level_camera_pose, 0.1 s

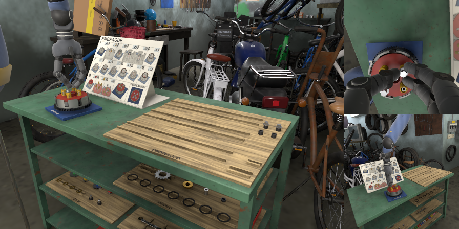R -412 292 1082, 0 100 1, 78 -1 62, 5, tips 0 -15 177, 15 13 179, -15 13 179. Base. Camera 403, 0 37 93, 100 0 0
R397573521500600501578499562005t500500500i500500500m500500500 B500500500

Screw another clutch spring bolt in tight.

R397573520500600501578499562000t500503499i500497500m500497498
